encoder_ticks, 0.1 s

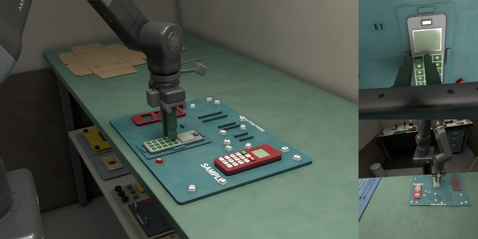R joints -31 47 94 0 39 26, 495 182 33, 0 -1 -100, 8 -100 1, 20. Torso joints 455. Base. Camera 197 -777 507, 29 87 -40, 94 -35 -6
1698,2577,3122,2044,2494,2346,20,455,0,0,2048

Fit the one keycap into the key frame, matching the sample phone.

1698,2575,3121,2045,2498,2346,27,455,0,0,2048
